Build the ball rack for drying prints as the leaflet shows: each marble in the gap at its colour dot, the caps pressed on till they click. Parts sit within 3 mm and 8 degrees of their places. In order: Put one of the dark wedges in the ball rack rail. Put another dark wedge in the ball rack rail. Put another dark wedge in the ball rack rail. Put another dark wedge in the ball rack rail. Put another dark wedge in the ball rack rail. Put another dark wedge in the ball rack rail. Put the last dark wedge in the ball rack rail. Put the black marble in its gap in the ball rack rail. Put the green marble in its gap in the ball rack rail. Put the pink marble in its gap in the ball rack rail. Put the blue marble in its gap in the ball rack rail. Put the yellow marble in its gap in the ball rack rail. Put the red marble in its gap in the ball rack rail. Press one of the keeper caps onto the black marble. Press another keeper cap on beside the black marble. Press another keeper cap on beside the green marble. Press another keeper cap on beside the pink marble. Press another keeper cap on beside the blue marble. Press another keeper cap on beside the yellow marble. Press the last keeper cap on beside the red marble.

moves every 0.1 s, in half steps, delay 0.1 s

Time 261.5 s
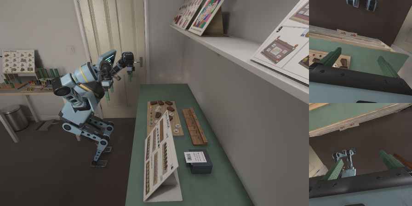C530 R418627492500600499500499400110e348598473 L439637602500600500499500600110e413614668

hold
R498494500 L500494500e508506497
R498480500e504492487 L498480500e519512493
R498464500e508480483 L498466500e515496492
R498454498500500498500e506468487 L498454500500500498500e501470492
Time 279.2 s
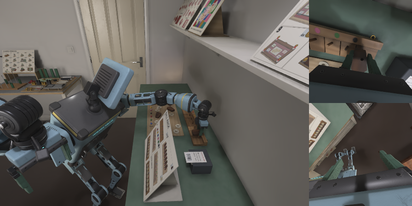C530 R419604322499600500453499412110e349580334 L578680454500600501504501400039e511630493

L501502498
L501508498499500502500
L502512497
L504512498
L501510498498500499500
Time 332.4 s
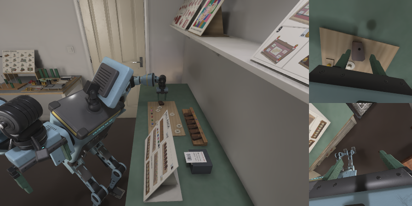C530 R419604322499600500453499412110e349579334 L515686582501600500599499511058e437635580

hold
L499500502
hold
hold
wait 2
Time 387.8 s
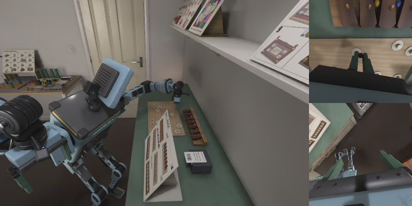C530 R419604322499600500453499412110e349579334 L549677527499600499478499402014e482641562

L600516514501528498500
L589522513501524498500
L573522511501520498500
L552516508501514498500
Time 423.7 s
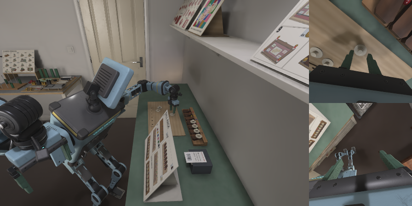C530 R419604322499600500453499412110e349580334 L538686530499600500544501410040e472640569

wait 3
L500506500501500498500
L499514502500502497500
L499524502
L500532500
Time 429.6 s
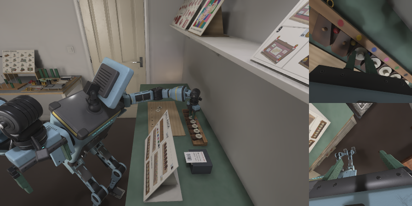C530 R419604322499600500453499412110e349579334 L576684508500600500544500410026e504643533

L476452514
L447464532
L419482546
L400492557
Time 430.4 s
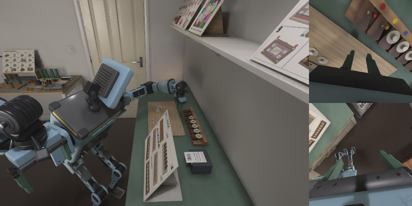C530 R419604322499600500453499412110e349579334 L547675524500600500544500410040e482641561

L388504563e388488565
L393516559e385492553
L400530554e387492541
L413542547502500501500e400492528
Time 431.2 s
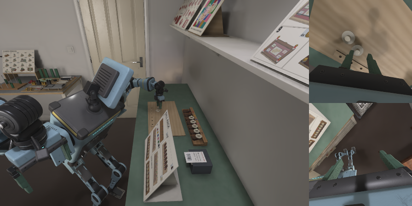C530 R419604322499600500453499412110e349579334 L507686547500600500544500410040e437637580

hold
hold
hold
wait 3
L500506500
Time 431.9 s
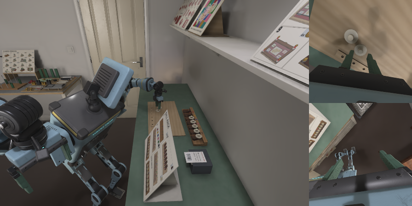C530 R419604322499600500453499412110e349579334 L506686547500600500544500410040e437637580

L500514500
L500526500
L500532500
L500528500
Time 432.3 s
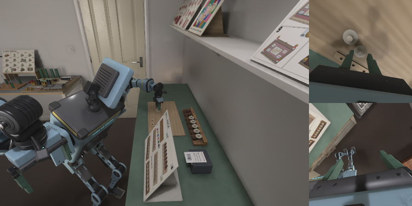C530 R419604322499600500453499412110e349579334 L506691547499600500544500410040e436637580

L500518500498500499500
L500508500
hold
hold
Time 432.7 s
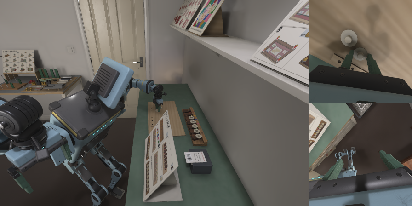C530 R419604322499600500453499412110e349579334 L506694547500600500544500410040e436637580

L500500500500500500460
hold
hold
hold
hold
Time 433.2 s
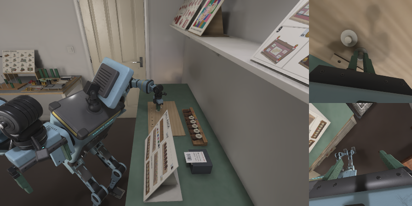C530 R419604322499600500453499412110e349579334 L506694547500600500544500410016e436637580

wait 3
L500490500
L502474501
L506454499e508504499
L515440494e525508497
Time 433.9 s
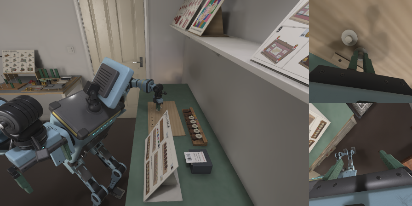C530 R419604322499600500453499412110e349579334 L506691547500600500544500410016e436636580

L541444483
L570458476
L593472466
L606480461
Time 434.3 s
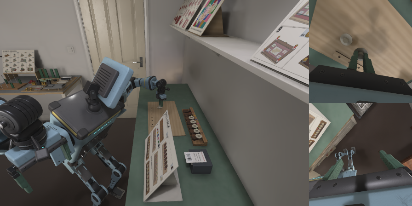C530 R419604322499600500453499412110e349579334 L515680544500600499544500410016e447637579

L612490460
L615496460
L616500458
L613504459
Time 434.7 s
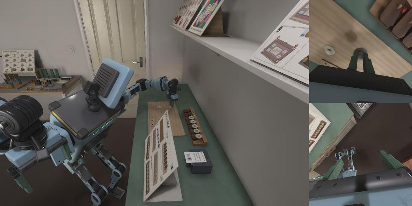C530 R419604322499600500453499412110e349579334 L542676534499600499544500410016e477640565

L610510459501498498500e589508422
L605516463e579500417
L593518468501500498500e569498417
L575520475
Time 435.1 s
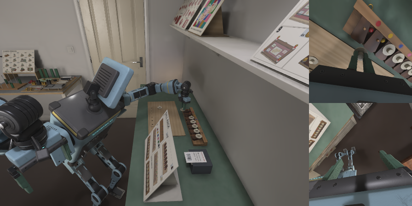C530 R419604322499600500453499412110e349579334 L563678526499600500544500410016e492641551

L553516483
L533510490
L517504498
hold
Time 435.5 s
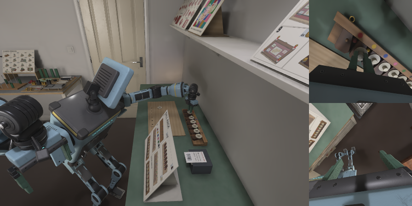C530 R419604322499600500453499412110e349579334 L575681522499600500544500410016e501641538

hold
hold
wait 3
L500504500
L499508502
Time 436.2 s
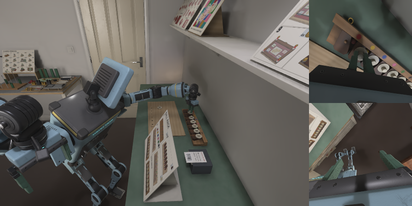C530 R419604322499600500453499412110e349579334 L576681522500600500544500410016e501641538

L499510502
L500510500
L500512500
L500512500
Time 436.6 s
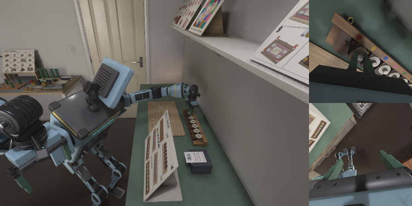C530 R419604322499600500453499412110e349579334 L576684522500600500544500410016e501642538

L500510500
L500510500
L500512500
L500516500
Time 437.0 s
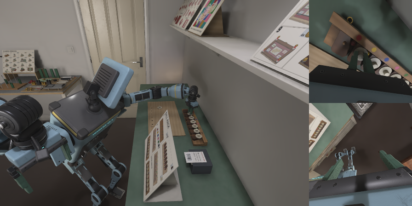C530 R419604322499600500453499412110e349579334 L576685522500600500544500410016e501643539

L500520500
L500520500499502502500
hold
hold
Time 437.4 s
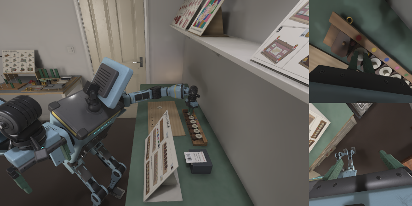C530 R418604322499600500453499412110e349579334 L576686522501600500544499410016e501643539

L499510502500500503510
L499504502
L500500500
L502498497
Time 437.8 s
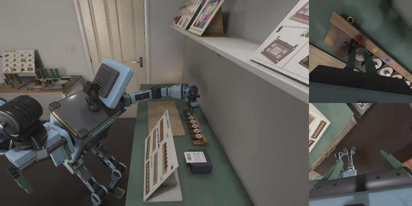C530 R419604322499600500453499412110e349579334 L575686523500600500544500410026e501643539

L501488498
L497474500
L491460505
L480452512
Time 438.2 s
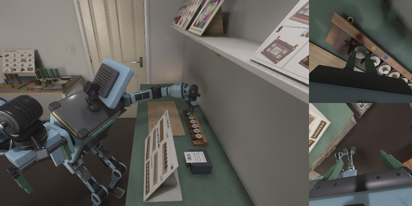C530 R419604322499600500453499412110e349579334 L575682522500600500544500410026e501642538

L454464527
L427482542
L407492557
L397494561502498501514
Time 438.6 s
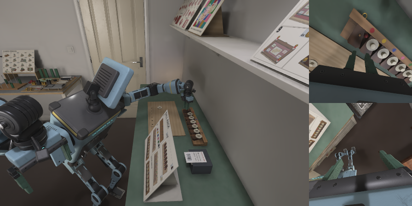C530 R419604322499600500453499412110e349579334 L563676529500600500544500410026e494641549

L393496563
L391498562
L391500562
L394504562e389492558
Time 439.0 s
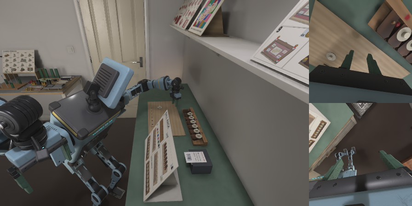C530 R419604322499600500453499412110e349579334 L540675543500600501544501410040e473639568

L399518558
L407534552
L419542546
L435540538e425500515
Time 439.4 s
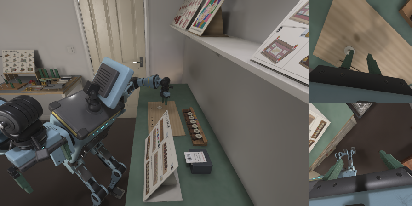C530 R419604322499600500453499412110e349579334 L517682556499600500545500411040e444637579

L458530525
L473520515
L487510507
hold
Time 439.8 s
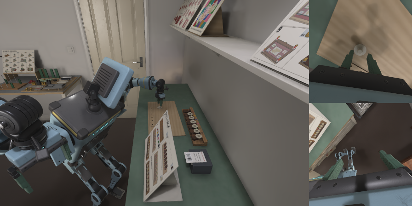C530 R419604322499600500453499412110e349579334 L511687560499600500545500411040e437637580

hold
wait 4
L502506501501502498500
L503514500
L503524500
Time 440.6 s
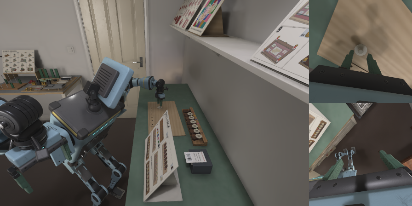C530 R419604322499600500453499412110e349579334 L511688560500600500544500410040e436637580

L502532501
L500528500
L500518500
L500508500
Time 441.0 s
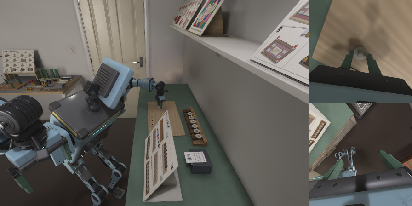C530 R419604322499600500453499412110e349579334 L511693560500600500544501410040e436637580

hold
hold
L500500500498500499460
hold
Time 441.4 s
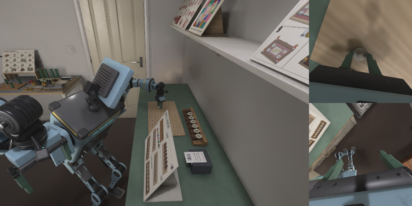C530 R419604322499600500453499412110e349579334 L511694560500600500544500410038e436637580

hold
hold
L500500500
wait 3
L500486500
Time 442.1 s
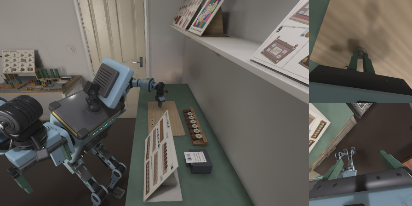C530 R419604322499600500453499412110e349579334 L511694560500600500544500410016e436637580

L501470498e503504500
L508450496e511502499
L522438492e531500496
L553444480502500501500e563500491
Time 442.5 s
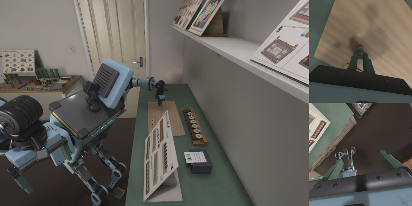C530 R419604322499600500453499412110e349580334 L512688560501600500544499410016e437637580

L585458469e596504481
L606474461e616508468
L620484456
L624494454
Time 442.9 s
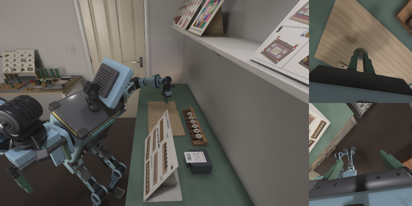C530 R419604322499600500453499412110e349579334 L531677553499600500544500410016e463638573

L621502455
L620508456
L616514458
L603520461501500498500
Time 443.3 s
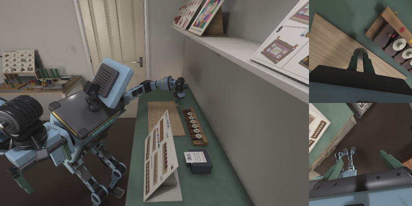C530 R419604322499600500453499412110e349579334 L558677543499600500544501410016e487641557

L589522467e571496416
L562520479501500498500
L539512489
L518506496
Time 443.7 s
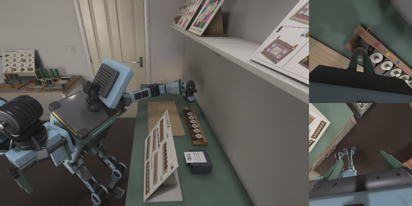C530 R419604322499600500453499412110e349579334 L574681536499600500544501410016e499640542

hold
hold
hold
hold
hold
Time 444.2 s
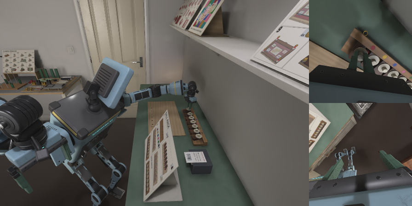C530 R419604322499600500453499412110e349579334 L576681536500600501544501410016e499640541

hold
L500502500
L502508501498500499500
L502512501
L502512501497498500500
L500510500
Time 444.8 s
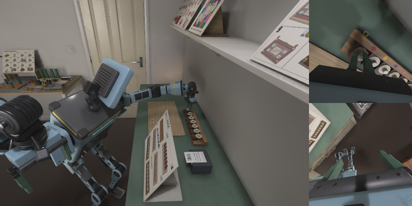C530 R419604322499600500453499412110e349579334 L576683536500600500544500410016e499641541

L500510500500500500500
L500512500
L500512500
L500512500
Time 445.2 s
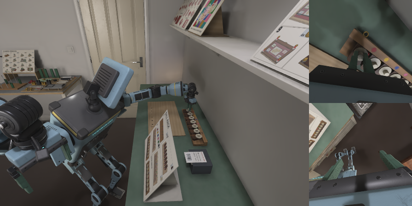C530 R419604322499600500453499412110e349579334 L576685536500600500544500410016e499642541

L502516501
L502520501
hold
L502520501
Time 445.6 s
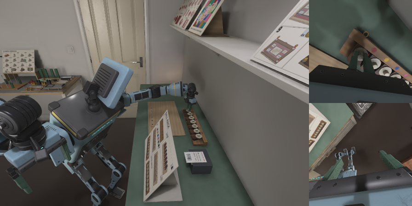C530 R418604322499600500453499412110e349579334 L576686536501600499544499410016e499642542

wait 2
L500510500502500501510
L500502500
L500500500
L501498498
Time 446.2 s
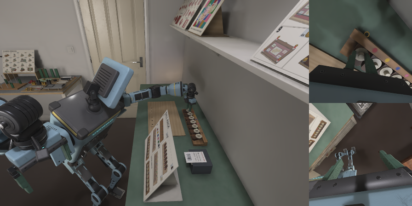C530 R419604322499600500453499412110e349579334 L576686537500600500544500410026e499642542

L501488498
L500470497
L495444494
L490420487
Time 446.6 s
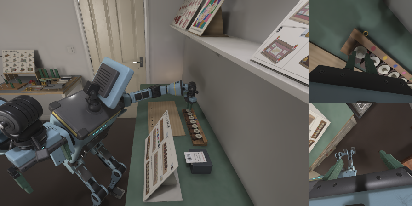C530 R419604322499600500453499412110e349579334 L575679536500600500544500410026e499640541

L478402470
L464398455500500503500
L451420442
L443452430502500501540
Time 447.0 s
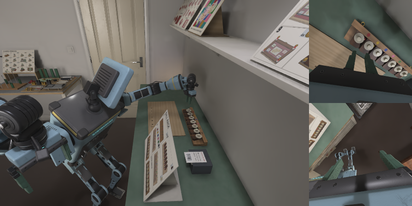C530 R419604322499600500453499412110e349579334 L568659527500600500544500410026e498634542

L441488429502500501540e478500528
L445514434500500500540e481508528
L458522452499500502535e487510520
L473518469
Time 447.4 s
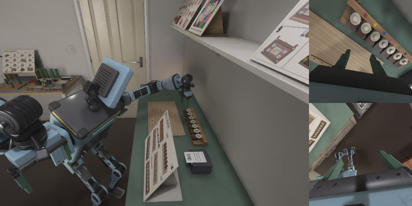C530 R419604322499600500453499412110e349579334 L557659514500600501544501410066e495635547

L488508486
hold
hold
hold
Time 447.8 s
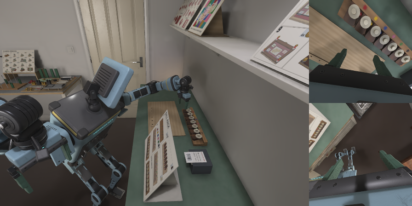C530 R419604322499600500453499412110e349579334 L555660512499600501544501410080e494636548

hold
hold
hold
hold
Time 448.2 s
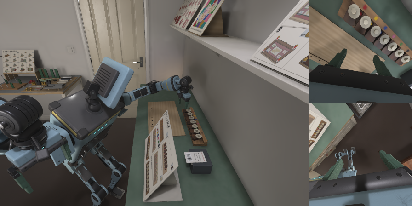C530 R419604322499600500453499412110e349579334 L555660512499600501544501410080e494636548

hold
hold
hold
hold
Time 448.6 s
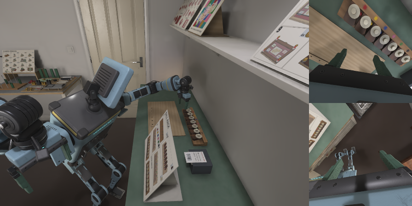C530 R419604322499600500453499412110e349579334 L555660512499600501544501410080e494636548

done
